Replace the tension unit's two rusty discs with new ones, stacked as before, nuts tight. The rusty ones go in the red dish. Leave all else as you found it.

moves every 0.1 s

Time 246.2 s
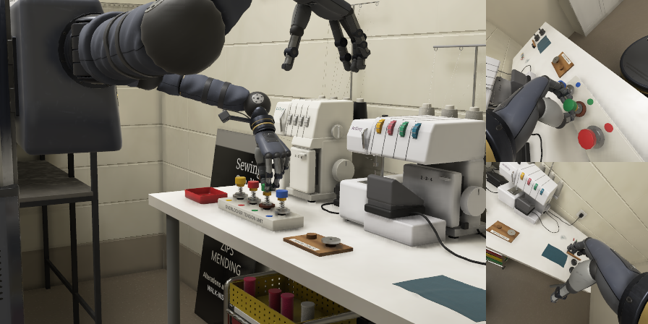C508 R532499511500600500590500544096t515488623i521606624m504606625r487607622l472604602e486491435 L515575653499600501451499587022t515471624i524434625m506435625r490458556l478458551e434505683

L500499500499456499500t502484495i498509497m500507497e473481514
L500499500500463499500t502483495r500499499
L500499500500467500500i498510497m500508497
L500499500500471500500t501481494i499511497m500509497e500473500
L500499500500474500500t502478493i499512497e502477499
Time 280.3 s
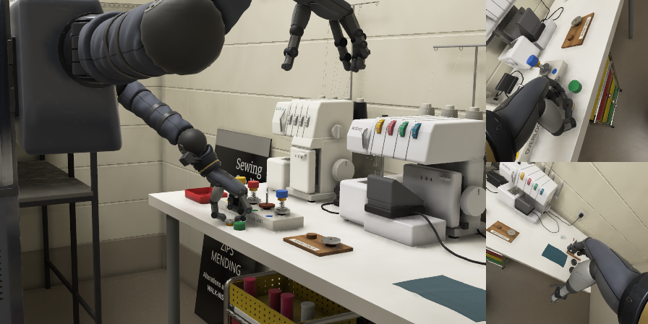C508 R532499511500600500590500544096t515488623i521606624m504606625r487607622l472604602e486491435 L492597640500600500403500523012t518472607i519435608m507456563r490458557l478458551e411512689

Lt500500501i500501500
Lt500502500i500499500
L500502501t500503500i500497500
Lt500504500i500495500
Lt499505500i499494500m500501503r500500502l500501501
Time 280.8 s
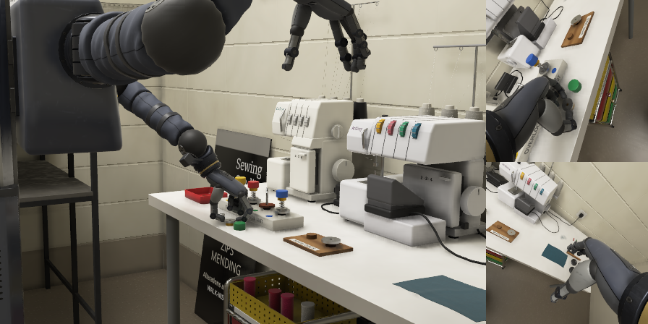C508 R532499511500600500590500544096t515488623i521606624m504606625r487607622l472604602e486491435 L492598640500600500403500523017t518476607i518431608m507456563r490458557l478458551e411512689

Lt499503500m500500506r500501504l500500503
Li499498500m500501507l500501504
L500497500m500500506r501503504
L500493500m500500505r500502504l501503504
L500486500l501502503
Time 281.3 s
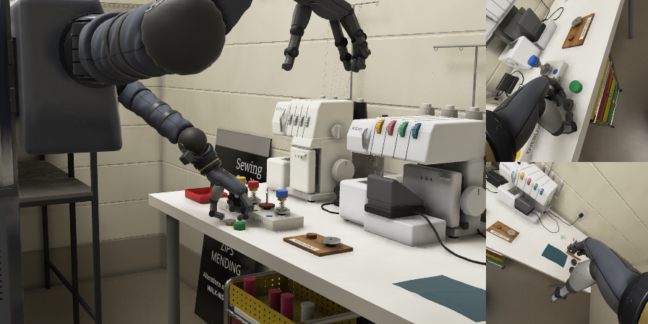C508 R532499511500600500590500544096t515488623i521606624m504606625r487607622l472604602e486491435 L492596640500600500403500523021t517478607i517428608m507456572r490460562l478460556e411511689

L500479500m500500502r500500502l501501503
L502470501500499500500r500500502
L505462503500498500500l500500502
L511461507500495500500r500499501e500478503
L520466512500490500500r500499501
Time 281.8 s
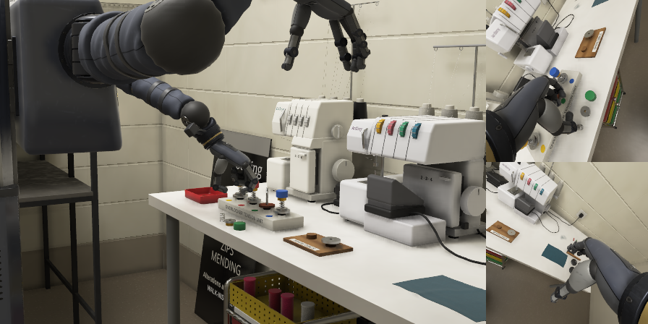C508 R532499511500600500590500544096t515488623i521606624m504606625r487607622l472604602e486491435 L494580642500600500402500519021t517478607i517429608m507457574r490460566l478461560e409503691

L529476515500487500500
L534488518500485500500
L534496519500485500500
L529501517500487500500
L521504512500490500500
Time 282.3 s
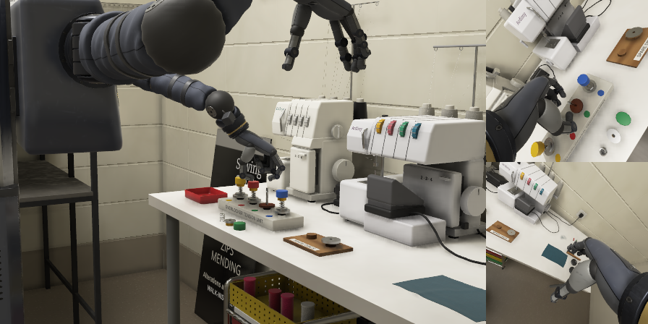C508 R532499511500600500590500543096t515488623i521606624m504606625r487607622l472604602e486491435 L512574652500600500400500491021t517478607i517428608m507456574r490460566l478461560e419502689

L513507508500494500500
L507507504501497500500
L503505502
L501503500
hold
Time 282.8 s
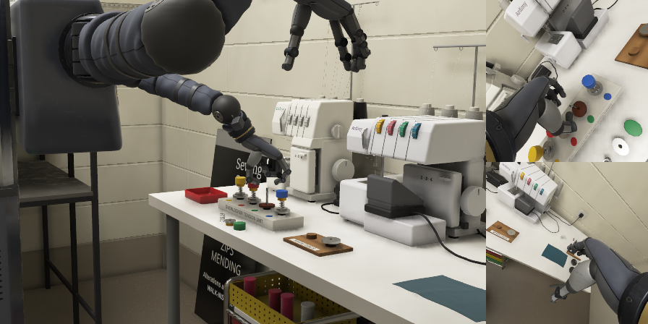C508 R532499511500600500590500544096t515488623i521606624m504606625r487607622l472604602e486491435 L515576654500600500401500487021t517478607i517429608m507456574r490460566l478461560e423504688

hold
hold
L500504501t499506500i499494500
L500508501e503500499
L500514500i499495500
L500519500
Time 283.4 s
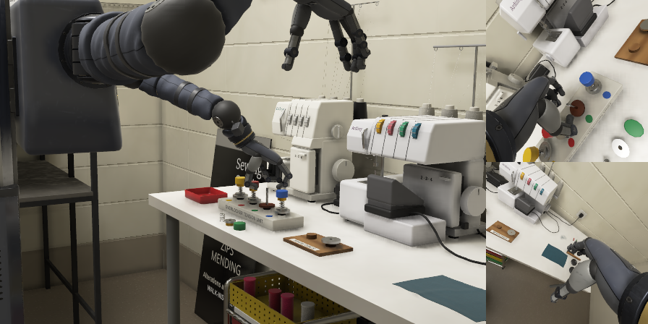C508 R532499511500600500590500544096t515488623i521606624m504606625r487607622l472604602e486491435 L515581654500600500401500487029t516484607i516423608m507456574r490460566l478461560e424504687

L500523500
L500522500
L500518500
L500513500
L500508500
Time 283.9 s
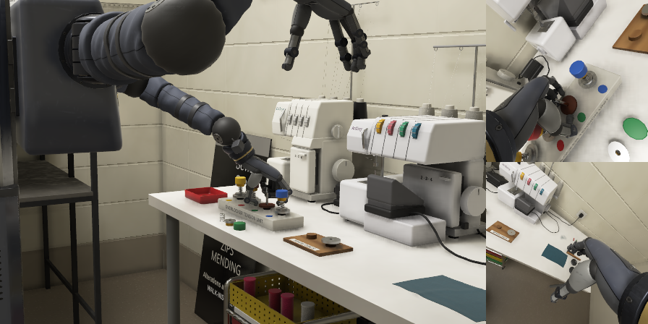C508 R532499511500600500590500544096t515488623i521606624m504606625r487607622l472604602e486491435 L515590654500600500401500487030t516484607i516422608m507456574r490460566l478461560e425510686

L499505499
L500502500
hold
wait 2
Lt501495500i501505500
hold
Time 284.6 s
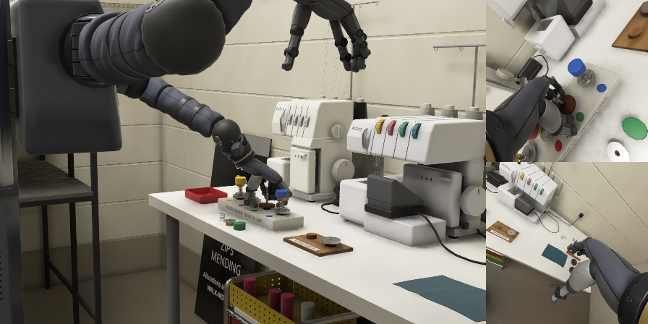C508 R532499511500600500590500544096t515488623i521606624m504606625r487607622l472604602e486491435 L515591654500600500401500487028t516483607i516423608m507456574r490460566l478461560e425511686

Li501505500
Lt500497500i500505500
Lt500499500i500501500
Lt500500499i500503499r500500499l501500499
Lt500496498i501506497m500500497r500500497l501500497
Lt500493498i501508497
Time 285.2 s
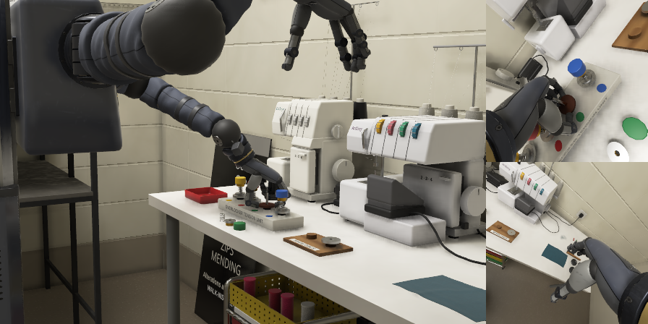C508 R532499511500600500590500544096t515488623i521606624m504606625r487607622l472604602e486491435 L515591654500600500401500487022t516480607i517429608m507456574r490460566l479461559e425511686

Lm500500497r500500497l501500497
Lt501491498i501509498m500500497r500500497l501499497
Lm500500497
Lm500500497r500500497l500500498
Lm500500497l500500498
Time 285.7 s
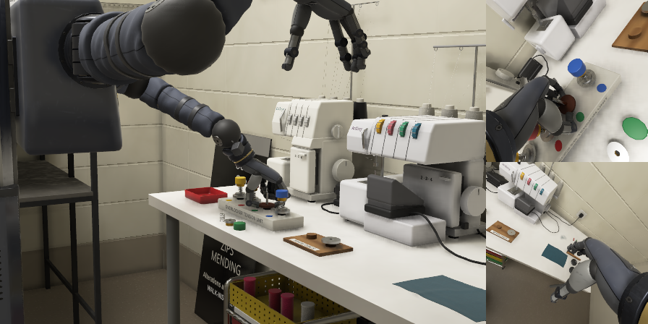C508 R532499511500600500590500544096t515488623i521606624m504606625r487607622l472604602e486491435 L515591654500600500401500487020t517478606i517430608m507456568r490460561l479460555e425511686

L500498500m500500497r500499497l500500498
L500496500
L500491500m500499497r500499498l500499498
L499485500
L499481500
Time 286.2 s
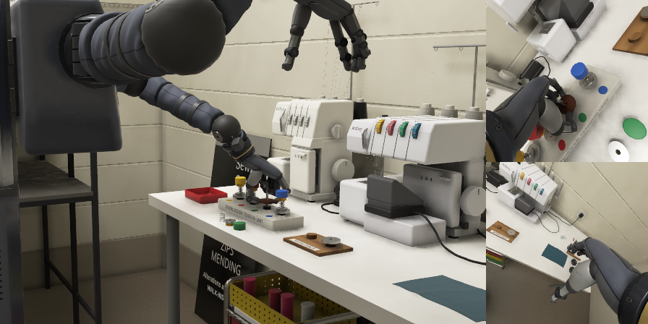C508 R532499511500600500590500544096t515488623i521606624m504606625r487607622l472604602e486491435 L515588654500600500401500487021t517478606i517430608m507455563r490459557l479460552e424509686

L500479500r499499499l500499499e498487503
L500478499e498486503
L500478500e496489503
L498478502500498500500e495489503
L496478506499496500500
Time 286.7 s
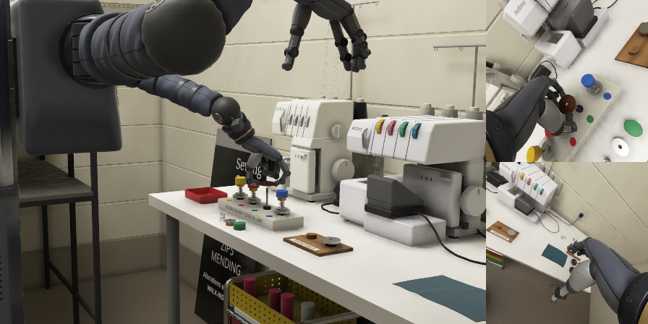C508 R532499511500600500590500544096t515488623i521606624m504606625r487607622l472604602e486491435 L514576654500600500401500486021t517478606i517430608m507455563r490458556l478459551e423503688

L492483513500492500500
L486491520500487500500
L482496525500484500500
L480499528500482500500
L480500529500481500500
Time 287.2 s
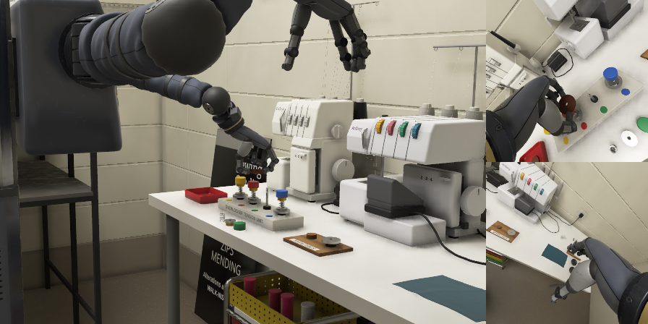C508 R532499511500600500590500544096t515488623i521606624m504606625r487607622l472604602e486491435 L508571663500600500406500466021t517478606i517430608m507455563r490458556l478459551e413501690

L480500529500481500500e482499503
L480500529500481500500e483495503
L480500529500481500500
L480500529500481501500
L480500529500481501500
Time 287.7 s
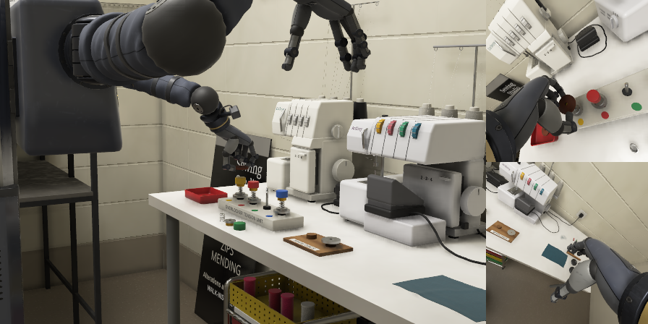C508 R532499511500600500590500544096t515488623i521606624m504606625r487607622l472604602e486491435 L496571680500600500426500432021t517478606i517430608m507455563r490458556l478459551e404501691

L480500528500481500500
L480500529500482500500
L480500529500482500500
L480500529501481501500
L480500529501481501500
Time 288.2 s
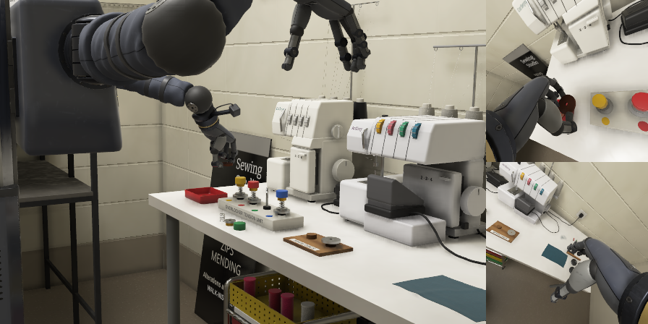C508 R532499511500600500590500544096t515488623i521606624m504606625r487607622l472604602e486491435 L485571696500600500454500411021t517478606i517430608m507455563r490458556l478459551e397501692

L480500528500481500500
L479502529500481500500e493496500
L480503529500481500500
L482511526500483500500
L484524522500486501500
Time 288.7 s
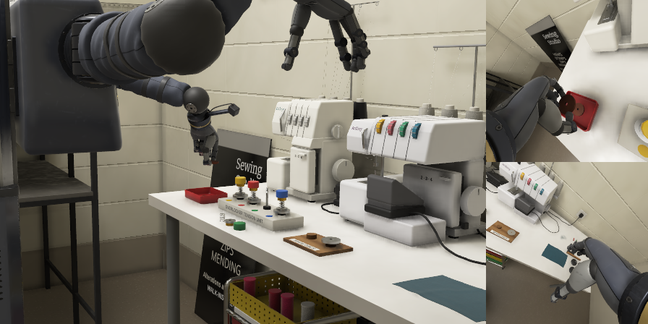C508 R532499511500600500590500544096t515488623i521606624m504606625r487607622l472604602e486491435 L474573711501600499487500401021t517478606i517430608m507455563r490458556l478459551e393500691

L489531517500490501500
L494532510501494500500
L497528504501497500500
L499521501
L500513500
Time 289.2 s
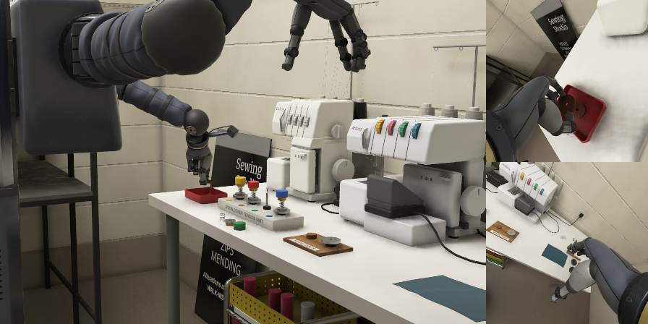C508 R532499511500600500590500543096t515488623i521606624m504606625r487607622l472604602e486491435 L470589716500600500498500400021t517478606i517430608m507455563r490458556l478459551e397505691

L500507499
L500503500
hold
hold
hold
L500502499
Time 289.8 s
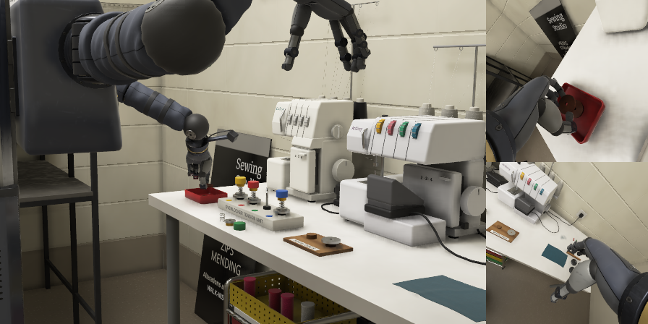C508 R532499511500600500590500544096t515488623i521606624m504606625r487607622l472604602e486491435 L470591716500600500498500400021t517478606i517430608m507455563r490458556l478459551e397506691

L501505498
L502509498
L502512498
L501512499t500492498i502510496r500499499
L500509500e504500500
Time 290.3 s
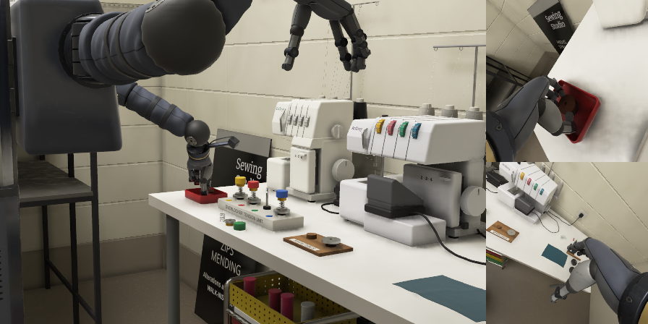C508 R532499511500600500590500544096t515488623i521606624m504606625r487607622l472604602e486491435 L471596715500600500498500400021t517478607i517430608m507455563r490458556l478459551e399508691

L499505500
L500502499
hold
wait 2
Lt500496499i501505498
Lt500500499i500501500
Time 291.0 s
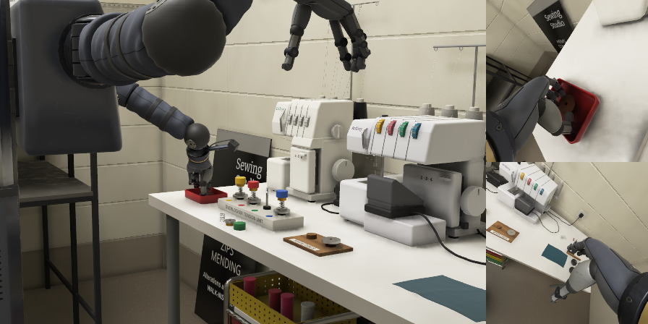C508 R532499511500600500590500544096t515488623i521606624m504606625r487607622l472604602e486491435 L471597715500600500498500400021t516478607i517430608m507455563r490457556l478459551e400508691

Lt500502500i500499500
Lt500503500i500498500
Lt500503500i500498499
Li500498500
L500498500t499500500m500501503r500501502l500501501
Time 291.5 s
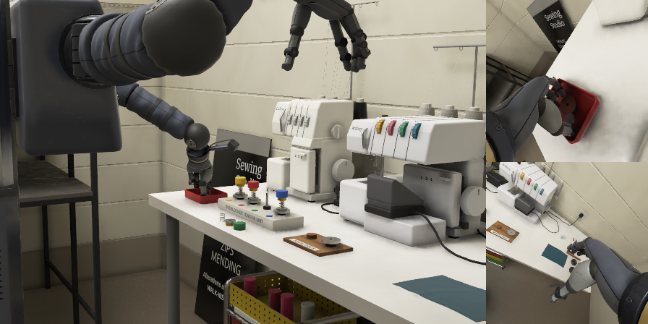C508 R532499511500600500590500544096t515488623i521606624m504606625r487607622l472604602e486491435 L471597715500600500498500400026t517481607i517427607m507455563r490457556l478459551e400508691

L500494500i499499500m500500506r500502506l501502505
L500487500t500499500m500500506r500501504l500501504
L499479500m500500506l500501503
L500471499m500501505r500501505l501501504
L503463496500501500500m500501504r500501505
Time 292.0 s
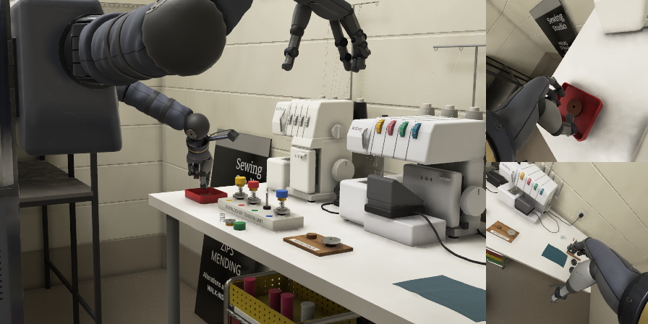C508 R532499511500600500590500544096t515488623i521606624m504606625r487607622l472604602e486491435 L471590715500600500498500400025t516481607i516426608m507456571r490459560l478461555e397505691

L508462488500504500500r500501504l501500504
L513466479500507500500r500500502l500500501
L519476469500510500500l500500501e507491501
L524487461500512500500
L528496455499514500500
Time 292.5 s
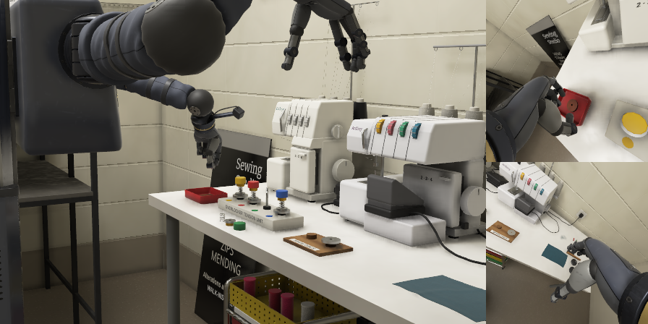C508 R532499511500600500590500544096t515488623i521606624m504606625r487607622l472604602e486491435 L478573704500600501486501401025t516481607i516425608m507457574r490460566l479461559e399501692

L528500454499515500500
L528501454500515500500
L528500454500515500500e530503496
L529500453500515500500e534501494
L529499454500515500500
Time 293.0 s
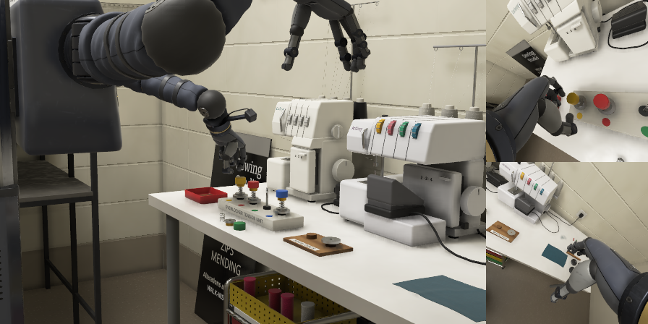C508 R532499511500600500590500543096t515488623i521606624m504606625r487607622l472604602e486491435 L495573677500600500457500410025t516481607i516425608m507457574r490460566l479461559e414503690

L528500454500515500500
L528500454500515500500
L528500454499515500500e534503487
L528500454499515500500e533501486
L528500454500515499500e534501483
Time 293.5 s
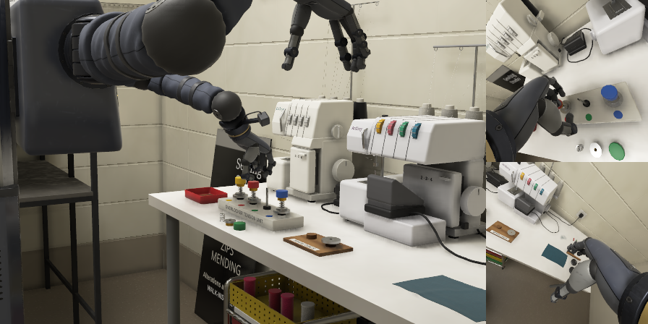C508 R532499511500600500590500544096t515488623i521606624m504606625r487607622l472604602e486491435 L511573652500600500434500425025t516481607i516425608m507457574r490460566l479461559e433505684

L528500454500515499500e534501481
L528499454500515500500
L528500454500515500500
L528500454500515500500
L528500454499515500500e529502474
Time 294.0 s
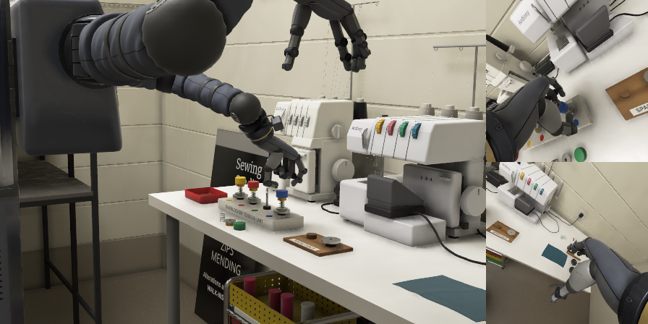C508 R532499511500600500590500544096t515488623i521606624m504606625r487607622l472604602e486491435 L526573627500600501415500447025t516481607i516425608m507457574r490460566l479461559e451507672

L528499454499514499500e528499473
L528499454500514499500e527500471
L527500454500515500500e525501470
L528500454500515500500e523502468
L526506458500514499500e520506468
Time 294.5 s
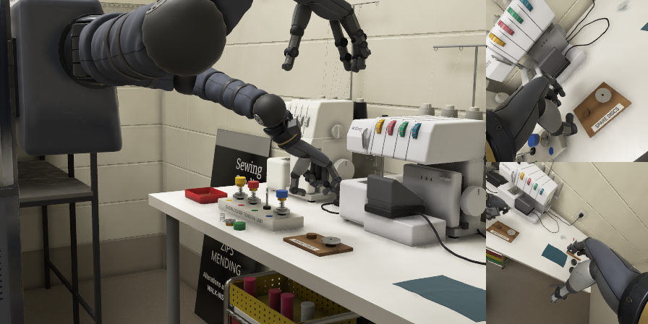C508 R532499511500600500590500544096t515488623i521606624m504606625r487607622l472604602e486491435 L540573605499600500405499469025t516481607i516425608m507457574r490460566l479461559e466507655

L521516464499512499500e516511470
L515524474499508500500
L510527485500505499500
L505526493500503499500
L501520497
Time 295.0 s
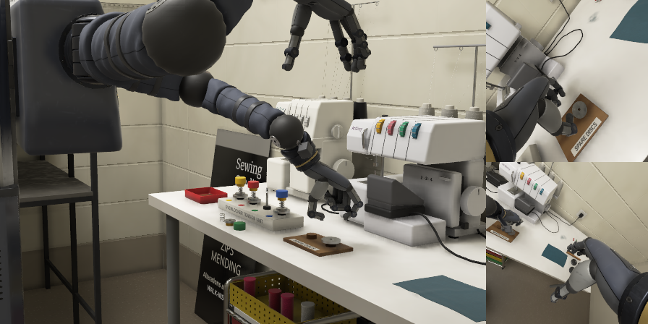C508 R532499511500600500590500543096t515488623i521606624m504606625r487607622l472604602e486491435 L550584590500600500401500486025t516481607i516425608m507457574r490460566l479461559e471515643

L500513500
L500508500
L500504500
hold
hold
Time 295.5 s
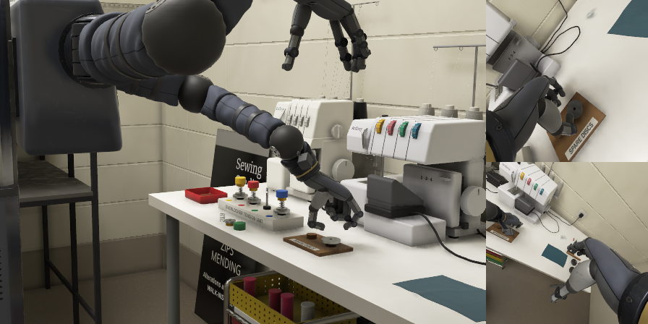C508 R532499511500600500590500544096t515488623i521606624m504606625r487607622l472604602e486491435 L550589590500600500401500486025t516481607i516425608m507457574r490460566l479461559e471517642

hold
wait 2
L499502500t500503500i500497500
L498505500
L497511500
L497514500
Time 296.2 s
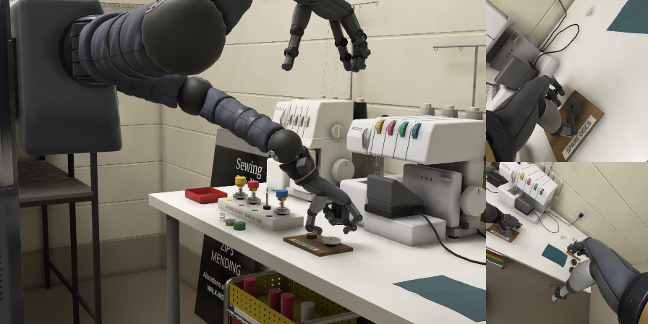C508 R532499511500600500590500544096t515488623i521606624m504606625r487607622l472604602e486491435 L549592590500600500401500486029t516483607i516423608m507457574r490460566l479461559e470519642

L498513499e500504497
L500509499
L500505500
L500503501
hold
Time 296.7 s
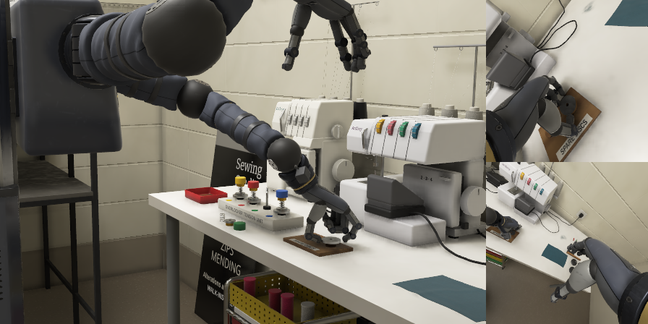C508 R532499511500600500590500544096t515488623i521606624m504606625r487607622l472604602e486491435 L549596589500600500401500486029t516484607i516423608m507457574r490460566l479461559e470520641

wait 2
Lt500495500i500505500
hold
L499500500i500505500
Lt501497500i501505500
Lt500502500i500501500
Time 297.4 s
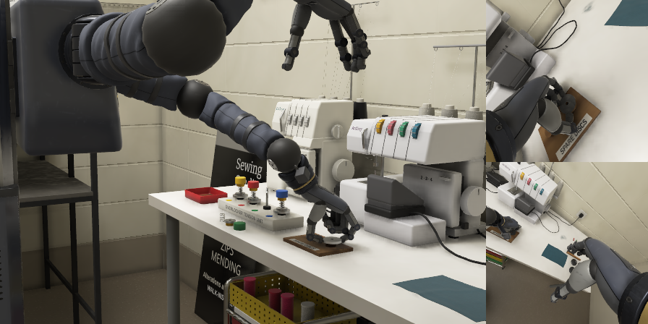C508 R532499511500600500590500544096t515488623i521606624m504606625r487607622l472604602e486491435 L549596589500600500401500486022t516479607i517428608m507457574r490460566l479461559e470521641

Lt500499499i501503499m500500499r500500499l500499499
Lt500494498i501506498m500500497r500500497l501500497
Lt500492498i501507497l501500497
Lm500500497r500500497l501499497
L500500500t501491498i501509497m500500497r500500497l501500497
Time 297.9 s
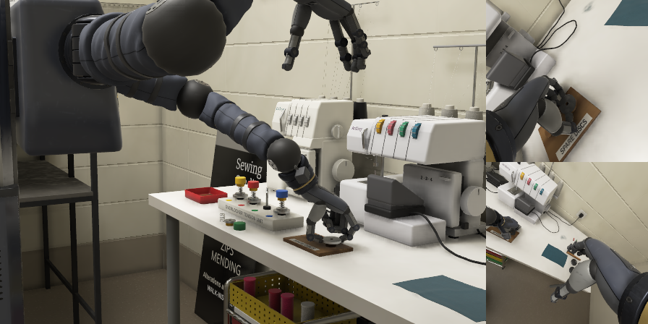C508 R532499511500600500590500544096t515488623i521606624m504606625r487607622l472604602e486491435 L549596589500600500401500486021t516479606i517430607m507457571r490460563l479461556e470521641

Lm500500497l500500498
Lm500500497r500500497l500500498
Lm500500497l500500498
L500498500m500500497r500499497l500499498
L500496500
